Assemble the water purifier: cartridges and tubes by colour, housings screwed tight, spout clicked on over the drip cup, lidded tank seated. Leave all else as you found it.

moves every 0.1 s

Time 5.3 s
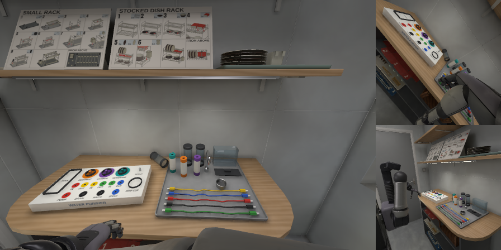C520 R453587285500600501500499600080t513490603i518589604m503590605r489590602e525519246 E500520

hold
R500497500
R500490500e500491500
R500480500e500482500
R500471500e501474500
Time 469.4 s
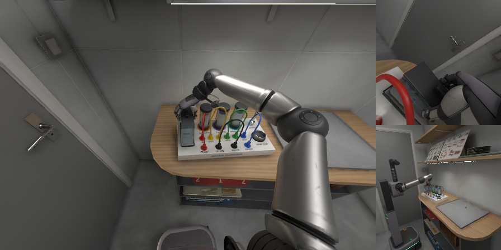C547 R498599353500600500400500492057t513505605i517575606m503575606r490575603e566556300 E493547

Ri500505500r500506500
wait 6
Ri500501500
hold
hold
R499497499
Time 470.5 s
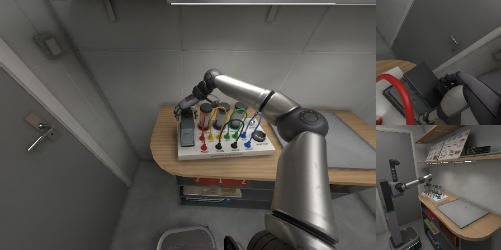C547 R498599353500600500400500492070t512498605i517581606m503580606r490581603e566556300 E493547

R499494499e501502500
R499486499
R499474499
R499458498
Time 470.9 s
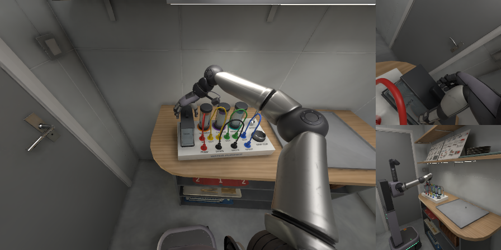C547 R498594353500600500400500492070t512498605i517581606m503580606r490581603e566556300 E493547

R498442497
R498436487
R497438470
R497451450e522479478
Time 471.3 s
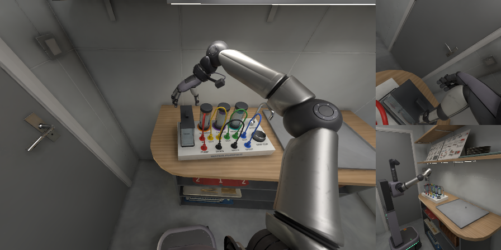C547 R498575349500600500400500492070t512498605i517581606m503580606r490581603e564548297 E493547

R497467433
R496481426
R496489427
R496494436
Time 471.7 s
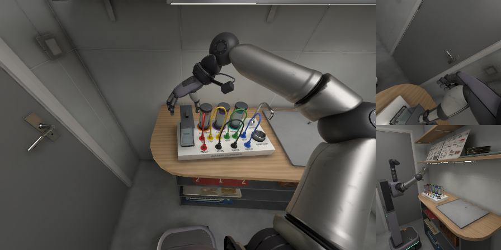C547 R496568327500600501400500492070t512498605i517581606m503580606r490581603e575543289 E493547

R496496450
R497497467
R497498482
hold
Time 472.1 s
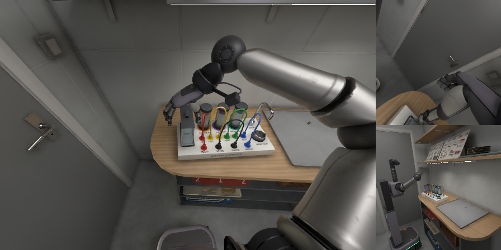C547 R496567316500600500400500492070t512498605i517581606m503580606r490581603e580542283 E493547

hold
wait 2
R499500500500499500500
hold
hold
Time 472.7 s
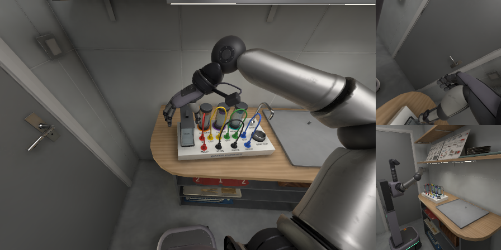C547 R496567316500600500400500491070t512498605i517581606m503580606r490581603e580542283 E493547

R499499499500500500500
hold
hold
hold
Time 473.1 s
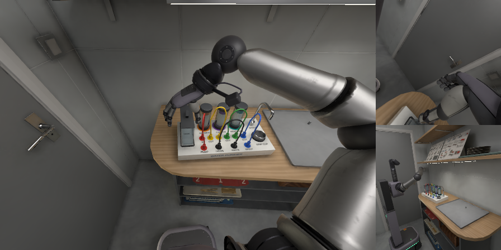C547 R496567316499600500400499491070t512498605i517581606m503580606r490581603e580542283 E493547

hold
hold
hold
hold
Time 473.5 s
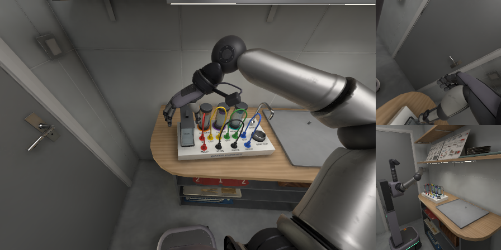C547 R496567316499600500400499491070t512498605i517581606m503580606r490581603e580542283 E493547

done
